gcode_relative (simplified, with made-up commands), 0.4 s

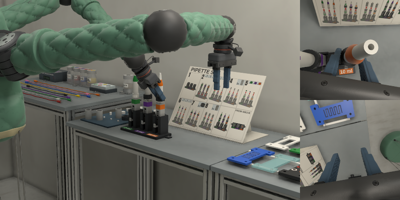R 731 -548 273, 0 0 -100, -100 -7 0, 46. L 758 -181 174, 56 -12 -82, -21 -98 0, 37. Camera -619 -1731 591, 64 74 -20, 76 -65 0

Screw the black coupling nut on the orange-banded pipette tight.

T1 G91 G1 X-0.2 Y-0.1 Z0.2
T2 G91 G1 X0.3 Y-0.1 Z0.0 A0.0 B-0.1 C0.3 S51.7
